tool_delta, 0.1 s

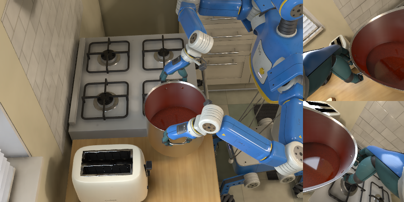R 30 1226 1021, 2 99 -13, -100 2 -1, 53, tips 15 11 124, 21 86 125, 3 72 125. L 35 1226 758, 1 99 15, 100 -1 1, 53, tips 14 -11 124, 20 -86 125, 4 -72 125. Camera 1454, -4 79 61, 100 5 0

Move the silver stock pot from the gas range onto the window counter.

R550488505500501500485t503533493i500475497m501490498 L450511491500499500485t504465493i500525497m501509498
